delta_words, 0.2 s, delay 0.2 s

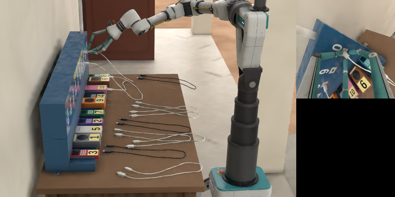R -314 845 2576, -78 62 -3, 62 78 2, 26, tips 0 -17 199, 18 10 199, -18 9 199. Base. Camera 1052, 0 40 91, 100 0 0

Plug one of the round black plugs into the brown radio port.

R right 39 up 18 away 2 open 2t500497500i499500500m500501500
